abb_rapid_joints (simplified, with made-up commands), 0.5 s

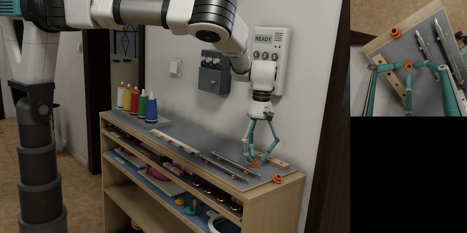R joints 93 72 -119 93 89 -63 -87, 499 -551 40, 0 -1 -100, -30 95 0, 37, tips 0 -24 199, 22 13 199, -22 13 199. Torso joints 437. Base. Camera -459 -1007 477, 73 63 -28, 66 -75 3
MoveAbsJ [92.8,72.5,-119.2,92.8,88.7,-63.2,-86.8], v10, fine, tool0;
g_MoveTo 36.5;
Set_thumb [0.0,-23.5,199.5];
Set_index [21.5,12.7,199.3];
Set_middle [-21.9,12.9,199.0];
Set_torso [437.0];
Set_base [0.0,0.0,0.0];

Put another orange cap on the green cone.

MoveAbsJ [90.8,71.5,-119.4,91.3,88.7,-61.2,-87.0], v40, fine, tool0;
g_MoveTo 20.8;
Set_thumb [0.0,-13.7,199.4];
Set_index [14.0,7.8,199.2];
Set_middle [-16.2,9.2,199.0];
Set_base [0.1,0.0,0.0];
